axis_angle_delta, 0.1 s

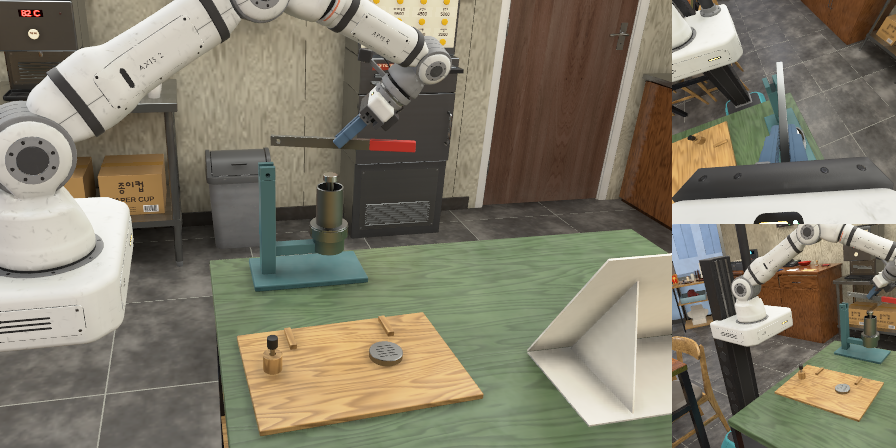R 572 247 1104, -67 21 -72, 30 95 -1, 12. Base. Camera 279 -923 1465, 22 88 -41, 97 -23 3

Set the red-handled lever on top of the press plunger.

position: -0.6 1.1 -1.2; rotation: 0.00 0.00 1.00 9.7; gripper: 0.0
base: 0.0 0.0 0.0
